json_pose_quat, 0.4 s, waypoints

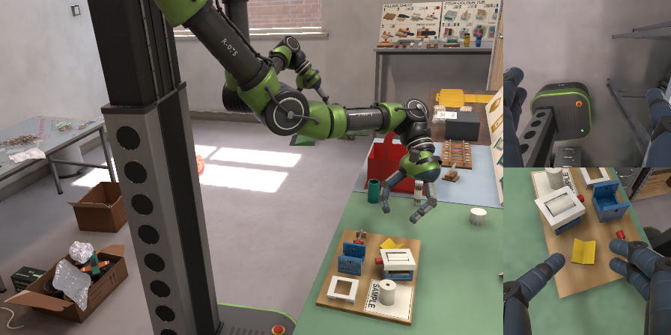R 518 -73 102, -35 -60 -72, -92 35 16, 47, tips 0 -33 145, 12 32 147, -12 32 147. L 224 548 140, 4 10 -99, 99 -17 3, 126, tips 0 75 145, 12 -74 147, -12 -74 147. Base. Camera 457 -997 648, -27 87 -42, 96 26 -8
{"right": {"position": [0.518, -0.073, 0.102], "rotation": [0.344, 0.549, -0.747, 0.148], "gripper": 0.047, "thumb": [0.000, -0.033, 0.145], "index": [0.012, 0.032, 0.147], "middle": [-0.012, 0.032, 0.147]}, "left": {"position": [0.224, 0.548, 0.140], "rotation": [0.024, -0.763, -0.644, -0.049], "gripper": 0.126, "thumb": [0.000, 0.075, 0.145], "index": [0.012, -0.074, 0.147], "middle": [-0.012, -0.074, 0.147]}, "base": [0.000, 0.000, 0.000]}

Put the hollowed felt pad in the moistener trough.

{"right": {"position": [0.506, -0.099, 0.034], "rotation": [0.343, 0.552, -0.745, 0.150], "index": [0.012, 0.031, 0.147], "middle": [-0.012, 0.031, 0.147]}, "left": {"position": [0.224, 0.549, 0.139], "rotation": [0.025, -0.763, -0.644, -0.049]}}
